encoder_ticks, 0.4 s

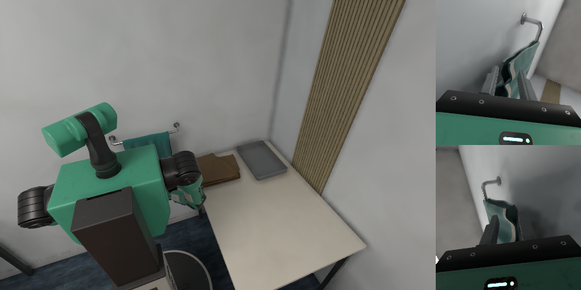R joints 17 8 -39 45 -136 -102 71, 575 -222 74, 47 -20 86, 88 0 -48, 35. L joints 31 -2 -77 29 -124 -106 55, 582 20 74, 47 -12 87, -88 -1 47, 35. Torso joints 654. Base. Camera -543 -177 1080, 74 -26 -62, -35 -94 -2
2247,2144,1599,2565,499,889,2861,35,2404,2024,1174,2376,639,840,2678,35,654,0,0,2048

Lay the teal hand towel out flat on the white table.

2234,2158,1598,2613,499,910,2840,35,2402,2052,1171,2442,636,864,2647,35,654,0,0,2048
